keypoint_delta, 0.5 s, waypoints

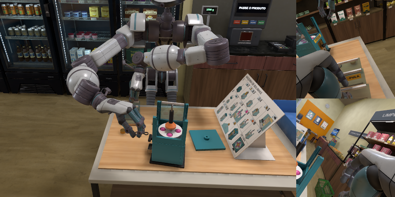R -39 526 652, 48 83 -29, 71 -56 -44, 20, tips 22 38 153, 34 78 154, 9 79 154. L -92 654 1107, -24 97 -6, -17 1 99, 6, tips 21 -39 153, 24 -77 155, 9 -55 93. Base. Camera 764, 1 50 87, 100 -1 0

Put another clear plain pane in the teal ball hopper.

R500500500497502502503497499t500500500m500500500 L500505500501499494499499506t500495500i500505500m500500500 B500500500
